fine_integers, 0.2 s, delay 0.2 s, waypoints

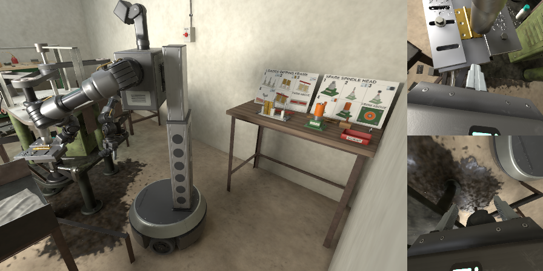R 419 -113 530, 7 13 -99, -86 51 0, 81. L 621 44 703, 62 -17 -76, -27 -96 0, 0. Base. Camera -316 1129 1330, 5 -90 -44, -100 -5 0
41868,-11312,52963,-14851,26199,1157,8146,62117,4407,70330,28418,-3861,10379,0,0,0,0

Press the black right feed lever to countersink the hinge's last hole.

42089,-9916,58939,-14868,26220,1068,8146,62191,4428,70203,28420,-3860,10371,0,72,1,-1
